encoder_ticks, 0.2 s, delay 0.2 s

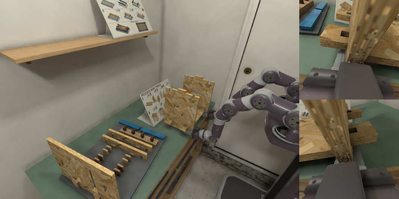R joints -8 72 64 36 9 -67 -1, 579 -151 833, 96 -1 -26, -1 -100 0, 22. L joints -7 80 40 59 6 -73 0, 592 146 836, 96 -2 -27, -2 -100 1, 22. Torso joints 821. Base. Camera 267 1043 1678, 52 -68 -52, -80 -60 0
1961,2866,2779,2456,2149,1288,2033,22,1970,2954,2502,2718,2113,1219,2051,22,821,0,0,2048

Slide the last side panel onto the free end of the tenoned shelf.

1958,2874,2763,2448,2147,1303,2023,12,1968,2960,2491,2706,2106,1235,2041,0,820,0,0,2048
